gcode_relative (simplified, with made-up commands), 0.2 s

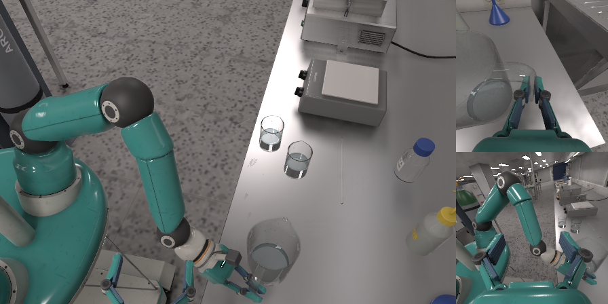R 458 -82 354, -16 98 -7, 98 15 -16, 96. L 627 -19 77, 83 -25 -50, -31 -95 -4, 9. Camera 609 -261 902, -11 59 -80, 98 19 0

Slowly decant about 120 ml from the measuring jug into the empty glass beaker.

T2 G91 G1 X-0.4 Y-0.2 Z-0.8 A0.0 B0.0 C0.0 S0.2
